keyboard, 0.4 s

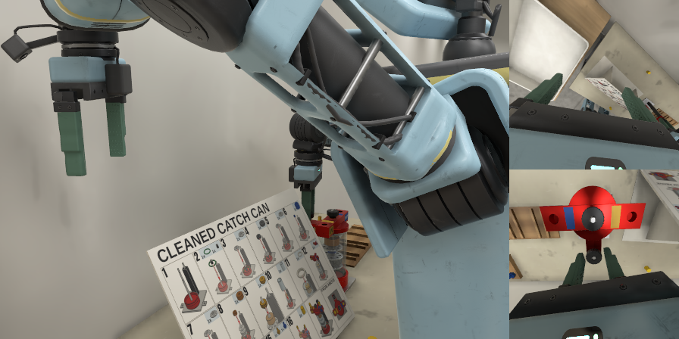R 124 340 1049, 0 100 0, -30 0 -95, 36. L -200 104 569, 0 100 0, 10 0 99, 110. Base. Camera 515, 0 21 98, 100 2 0

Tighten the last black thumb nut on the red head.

R> f1 q25 x13
